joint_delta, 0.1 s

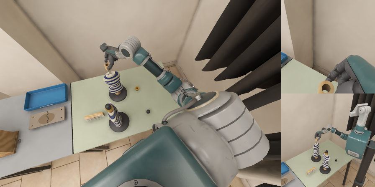R joints 20 31 -15 110 38 -72 43, 565 -130 351, 6 48 -88, 99 -13 0, 14, tips 16 26 124, 16 65 125, 6 45 63, -10 43 56, -22 42 51. Torso joints 911. Base. Head -34 63. Camera 105 -40 852, 37 -25 -89, -57 -82 0

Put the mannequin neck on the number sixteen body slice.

R495498498496497509497487t501518494i503481494m500500500r500500500l501499501 B500500500
